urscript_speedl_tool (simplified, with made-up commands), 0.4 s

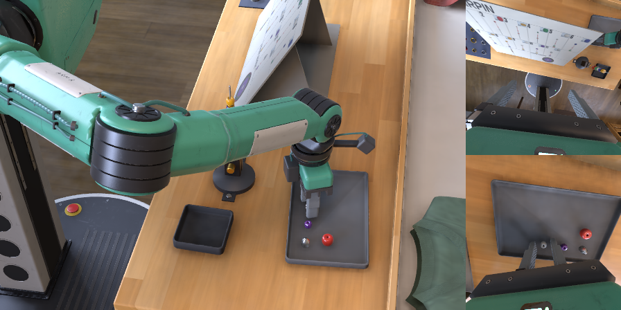R 102 1032 935, 1 100 0, 18 0 -98, 30. L -29 682 1262, 0 100 0, -16 0 -99, 110. Camera 1901, -2 70 72, 100 3 0

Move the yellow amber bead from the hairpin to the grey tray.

right: speedl(in_tool([-0.006, -0.004, -0.069, 0.00, 0.00, 0.00]), a=5)
right: rq_move(186)
left: speedl(in_tool([0.000, 0.000, 0.000, 0.00, 0.00, 0.00]), a=5)
left: rq_move(0)
